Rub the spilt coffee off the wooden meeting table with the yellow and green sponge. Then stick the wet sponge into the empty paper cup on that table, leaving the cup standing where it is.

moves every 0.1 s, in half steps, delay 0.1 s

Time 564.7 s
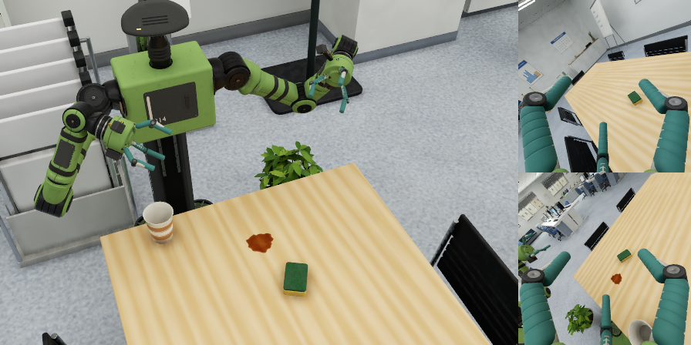C545 R442738510592531475473500404102e361783513 L552738568474510404405512528102e539794641

hold
R500496500 L500496500
R500486500e500486500 L500486500e500486500
R500472500e500470500 L500470500e500470500
R500454500e500454500 L500454500e500454500
R500440500e501440497 L500440500e504442501
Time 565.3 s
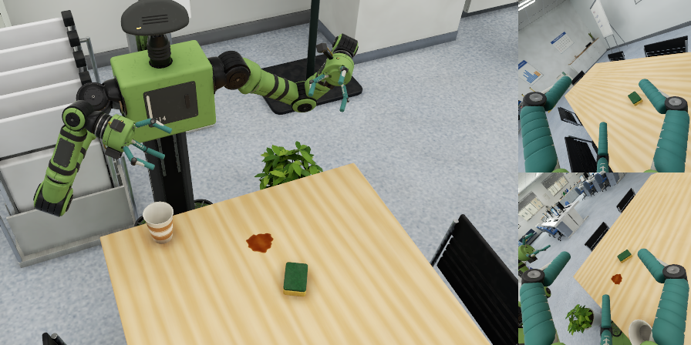C545 R442736510592531475473500404102e361781513 L552736568474510404405512528102e539792641

R500432500e503434495 L500434500e506436500
R500436500e503436495 L500436500e504438501
R500442500e501440497 L500440500e502442499
R500446500e500444500 L500444500e500444500
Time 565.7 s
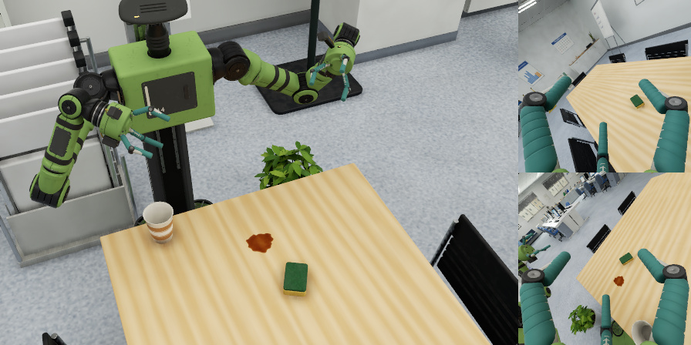C545 R442726510592531475473500404102e362771512 L552727568474510404405512528102e540782641

R500446500e500446500 L500444500e500446500
R500446500e500446500 L500446500e500446500
R500446500e500448500 L500448500e500448500
R500448500e501448502 L500450500e498450501
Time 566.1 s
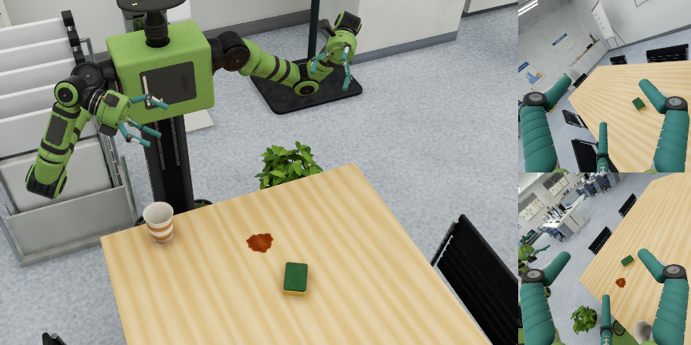C545 R442717510592531475474500404102e362762512 L552717568474510404405512528102e540773641

R500448500e501448502 L500448500e498448501
R500446500e499448503 L500448500e498446501
R500448500e499448503 L500448500e497448499
R500456500e496458508 L500458500e493454498
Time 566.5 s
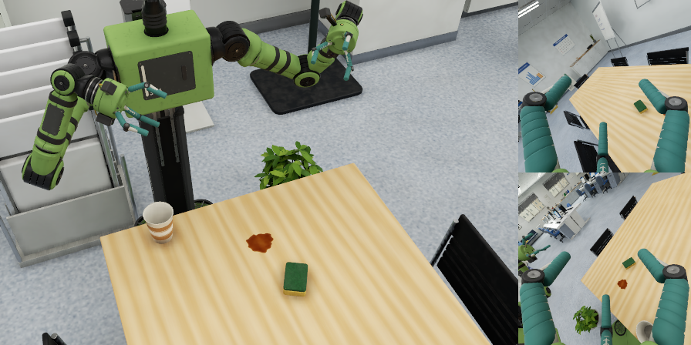C545 R442709510592531475473500404102e362754512 L552709568474510404405512528102e540765641

R500472500 L500472500e494470500
hold
hold
hold
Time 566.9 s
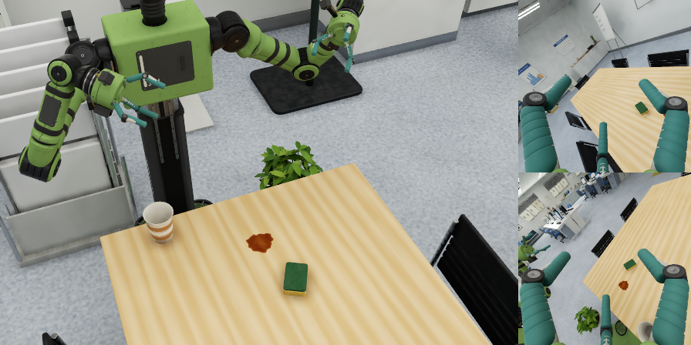C545 R442703510592531475473500404102e361748513 L552704568474510404405512528102e539759641

hold
hold
L505504494501500502500
L512512484501498504500
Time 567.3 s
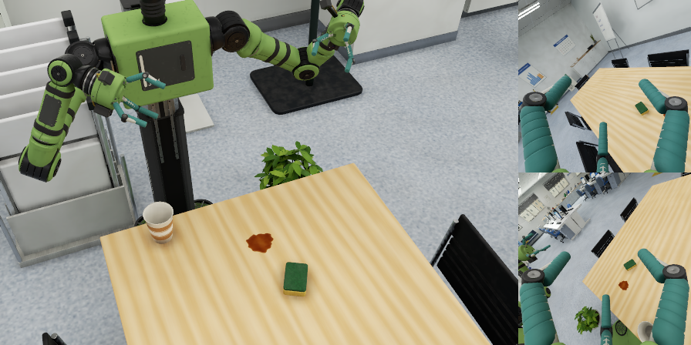C545 R442703510592531475473500404102e361748513 L552704568474510404405512528102e539759641

L522524470504496505500e499508490
L532536454505494509500e497512484
L538550440507492510500e495514478
L542568426510490512500e494518475
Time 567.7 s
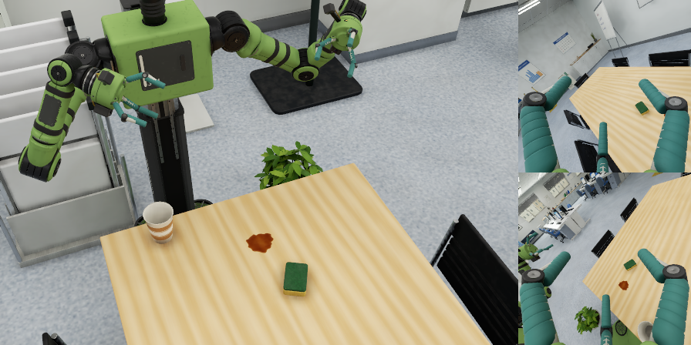C545 R442703510592531475473500404102e361748513 L555707563475511404404508526102e538760639

L544584413512488511500e491520471
L543602403514488510500e490524468
L539620391518488509500e489524464
L529640384521488506500e488526460
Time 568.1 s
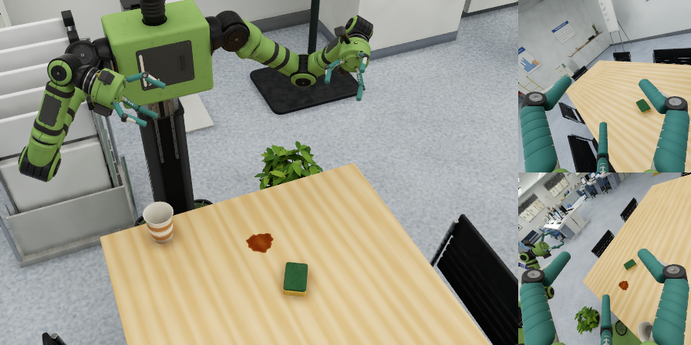C545 R442703510592531475473500404102e361748513 L562719551479515403402501521102e538763635

L517656380526490502500e487526458
L502670378529492497500e484528455
L485678379531494492500
L468686384531496486500
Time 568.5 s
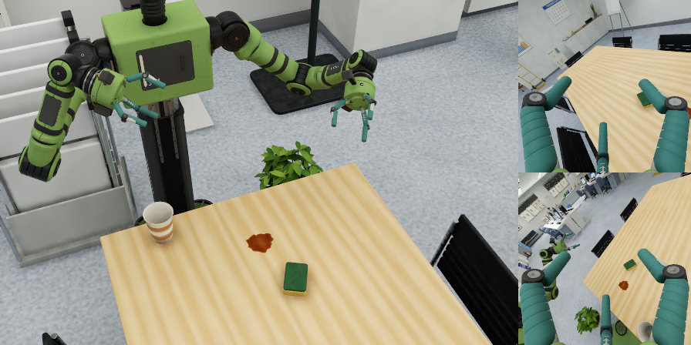C545 R442703510592531475473500404102e361748513 L565746530484529406401496516102e535768626

L452686392532500482500
L438686402532506475500
L426678412531510472500
L419668423528514468500e479518454
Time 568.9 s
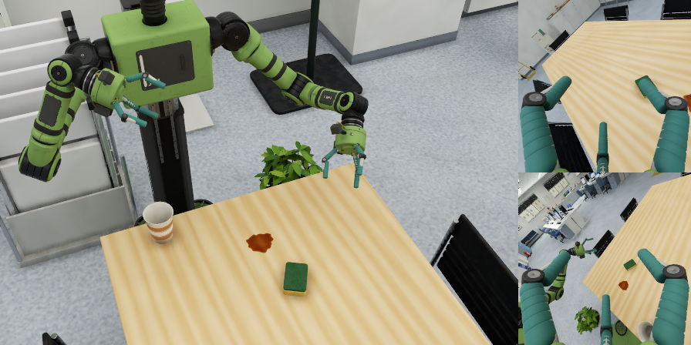C545 R442703510592531475473500404102e361748513 L560772514487544411401502516102e533771621

L415656434525518465500e481516458
L414642447522520464500e482512462
L418624459518522465500e480512464
L423608467516522466500e482510468
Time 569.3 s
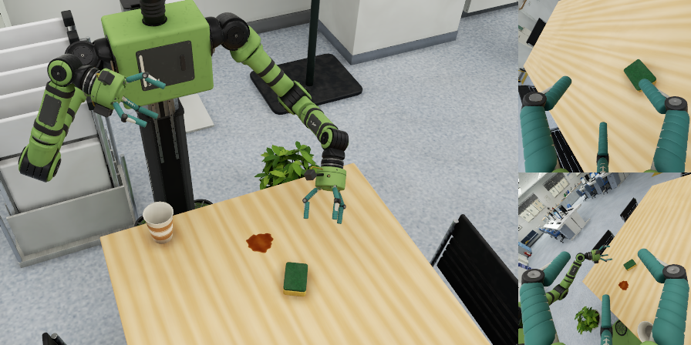C545 R442703510592531475473500404102e361748513 L547798502488559420405516526102e529774613

L431590473513520469500e485508471
L439574479510518472500e486506475
L452558486507516477500e490504480
L463542490505514484500
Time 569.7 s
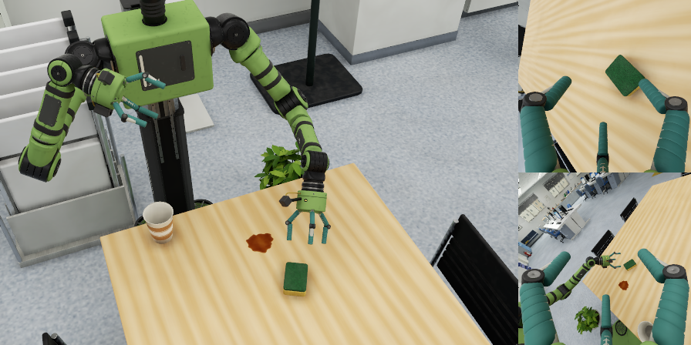C545 R442703510592531475473500404102e361748513 L535814497491567426413530538102e527775608

L475528495
L487514498501504496500
hold
hold
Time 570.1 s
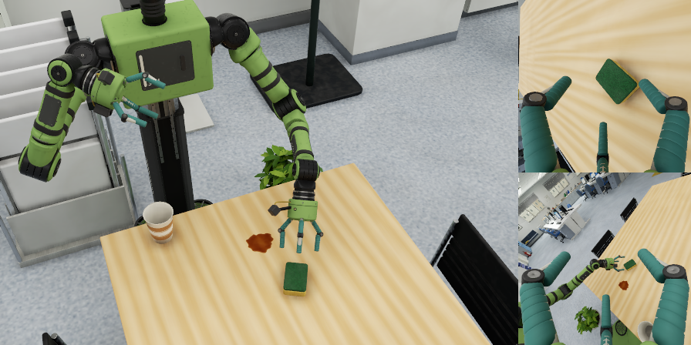C545 R442703510592531475473500404102e361748513 L530819496492569428418536544102e525776606

hold
hold
L501512496
L499526490
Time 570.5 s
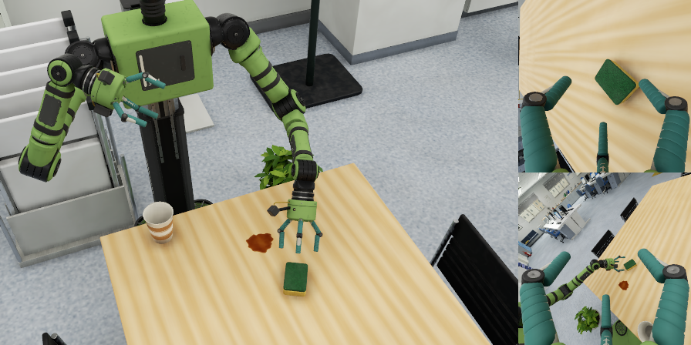C545 R442703510592531475473500404102e361748513 L530819496492569428418536544102e525776606

L497546482500502500500
L495558476
L494564475
L497560476
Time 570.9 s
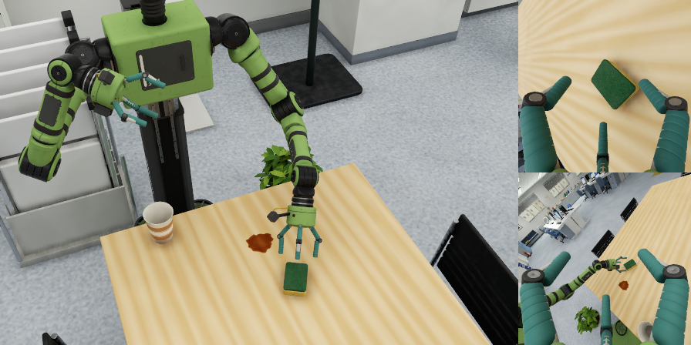C545 R442703510592531475473500404102e361748513 L529827493491569429418536545102e522777601

L498550480
L498536486
L500520492
L499510496
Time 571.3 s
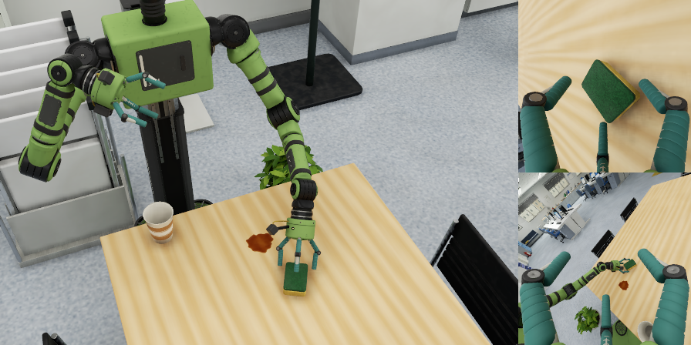C545 R442703510592531475473500404102e361748513 L529834490491569428418536545102e520777597

hold
L500502500500500500460
L500500500502500499460
L500500500500500500460
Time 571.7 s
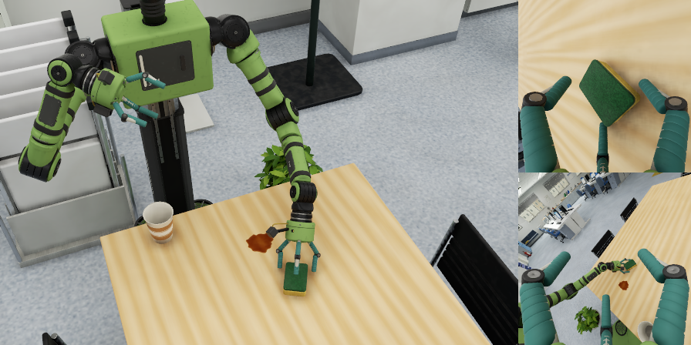C545 R442703510592531475473500404102e361748513 L529835490491569428418536545101e520777596

L500500500500500500460
L500500500500500500490
L501500502500500500490
L501500502500500500490
